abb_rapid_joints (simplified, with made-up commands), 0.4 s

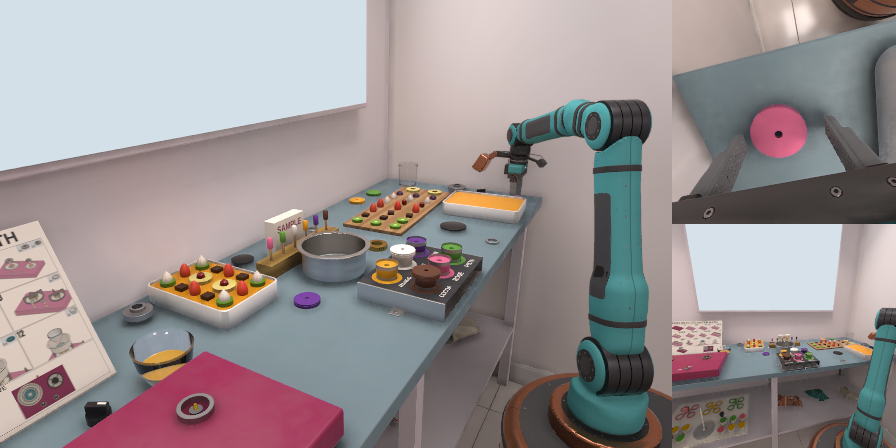R joints 41 11 95 0 74 -56, 587 -460 24, 0 0 -100, -26 97 0, 84. Base. Camera -202 1181 524, 69 -64 -33, -68 -73 -2
MoveAbsJ [41.1,10.8,94.9,0.0,74.0,-56.2], v10, fine, tool0;
g_MoveTo 84.0;
Set_base [0.0,0.0,0.0];

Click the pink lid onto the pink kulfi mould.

MoveAbsJ [41.2,10.9,95.7,0.0,73.1,-56.2], v30, fine, tool0;
Set_base [0.0,-0.2,0.0];
